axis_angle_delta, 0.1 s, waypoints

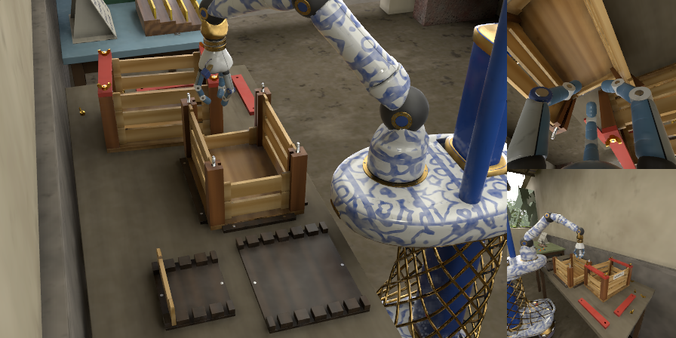R 428 -369 1018, 0 5 -100, 51 -86 -4, 36, tips 0 -26 147, 23 13 146, -23 13 146. Base. Camera 747 1199 1953, -21 -78 -59, -97 26 0

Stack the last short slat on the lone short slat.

position: 3.0 5.7 1.1; rotation: 0.07 0.07 1.00 6.4; gripper: 3.5; thumb: 0.0 0.0 0.0; index: 0.0 0.0 0.1; middle: 0.1 0.1 0.1
base: 0.0 0.0 0.0
